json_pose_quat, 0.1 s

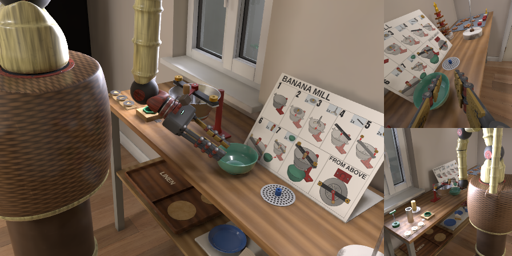R 412 -302 112, 42 -75 -50, -90 -32 -28, 34. Base. Camera -289 -885 665, 62 62 -48, 73 -69 5
{"arm": {"position": [0.412, -0.302, 0.112], "rotation": [0.177, 0.666, -0.556, 0.465], "gripper": 0.034}, "base": [0.000, 0.000, 0.000]}

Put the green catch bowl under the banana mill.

{"arm": {"position": [0.423, -0.309, 0.091], "rotation": [0.182, 0.665, -0.553, 0.468]}}
